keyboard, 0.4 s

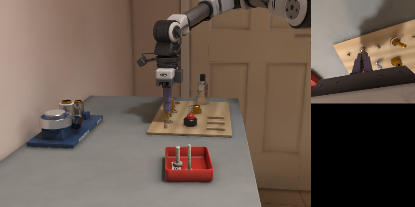R 31 301 1087, 0 100 0, 22 0 98, 6. Base. Camera 360, 0 26 97, 100 2 0

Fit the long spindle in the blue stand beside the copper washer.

> a2 r24 x5
